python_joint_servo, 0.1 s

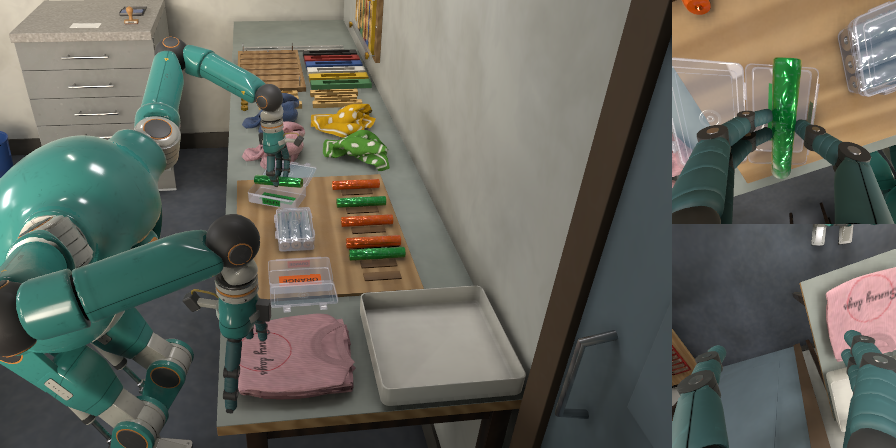R joints 152 98 -103 101 -69 99 122, 474 -380 221, 0 0 -100, 0 100 0, 126, tips 0 -75 146, 12 74 147, -12 74 147. L joints 103 132 -81 129 -74 69 -78, 342 450 82, 8 -3 -100, -16 -99 2, 22, tips 0 20 145, 12 -20 146, -12 -20 146. Torso joints 325. Base. Camera 695 -1035 933, -10 83 -55, 99 14 2
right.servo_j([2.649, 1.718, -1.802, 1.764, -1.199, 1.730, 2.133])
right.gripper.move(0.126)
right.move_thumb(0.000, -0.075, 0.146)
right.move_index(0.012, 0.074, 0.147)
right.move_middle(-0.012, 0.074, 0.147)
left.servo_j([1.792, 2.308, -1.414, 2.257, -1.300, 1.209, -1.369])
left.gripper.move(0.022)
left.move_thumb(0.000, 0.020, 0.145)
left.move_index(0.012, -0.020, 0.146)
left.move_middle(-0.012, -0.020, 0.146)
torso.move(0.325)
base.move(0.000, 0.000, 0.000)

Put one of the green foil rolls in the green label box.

right.servo_j([2.650, 1.720, -1.801, 1.765, -1.199, 1.731, 2.134])
left.servo_j([1.782, 2.310, -1.427, 2.261, -1.308, 1.193, -1.373])
left.gripper.move(0.008)
left.move_thumb(0.000, 0.012, 0.143)
left.move_index(0.012, -0.014, 0.144)
left.move_middle(-0.012, -0.014, 0.144)
